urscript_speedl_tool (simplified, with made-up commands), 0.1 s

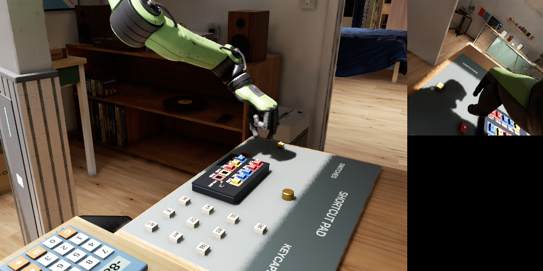R 162 366 920, 5 100 -5, 82 -7 -56, 12, tips 15 28 125, 15 66 125, 6 43 74, -10 40 66. Base. Camera 445, 0 37 93, 100 0 0

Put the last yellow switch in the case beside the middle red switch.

speedl(in_tool([0.199, 0.045, 0.016, 0.12, 0.03, 0.02]), a=5)
rq_move(222)
set_thumb([0.000, 0.000, 0.000])
set_index([0.000, 0.000, 0.000])
set_middle([0.000, 0.000, 0.000])
set_ring([0.000, 0.000, 0.000])
set_base([0.000, 0.000, 0.00])
